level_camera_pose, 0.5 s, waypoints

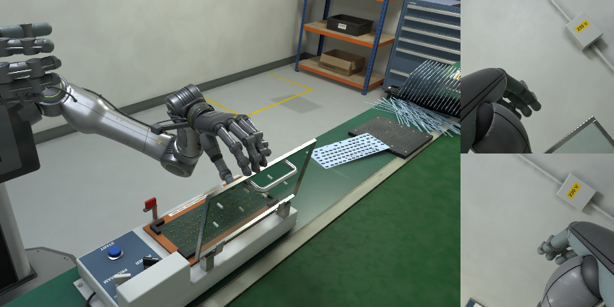R -241 157 524, 91 -10 39, 39 -5 -92, 114, tips 18 -13 147, 25 124 148, 5 125 149, -15 125 145, -33 123 122. L 38 440 644, 46 63 -62, -33 77 55, 74, tips 17 -10 148, 25 -102 149, 5 -102 149, -15 -103 145, -32 -105 130. Camera 767, 2 52 85, 100 -5 0
R440539381591490539539495408114t500500500i500500500m500500500r500500500l500500500 L509610411546563438467577555074t500500500i500500500m500500500r500500500l500500500

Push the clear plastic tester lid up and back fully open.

L500611421546563438468577554100t502515500i500487500m500487500r500487500l499488496
